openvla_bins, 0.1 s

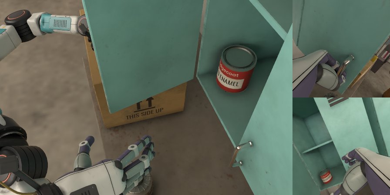R -52 81 536, 25 -48 84, 95 -3 -30, 93, tips 15 -10 122, 21 103 119, 4 105 123, -13 105 119, -28 101 98. L -108 -38 920, -14 98 -17, -98 -12 15, 0, tips 13 -45 120, 21 -50 120, 4 -49 121, -12 -53 120, -28 -50 106. Camera 1231, -4 -60 -80

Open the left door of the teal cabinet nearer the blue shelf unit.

128 128 128 128 128 128 255 128 128 128 128 128 128 128 128 128 128 128 128 128 128 128 125 120 134 128 132 133 0 128 128 128 128 128 128 128 128 128 128 128 128 128 128 128
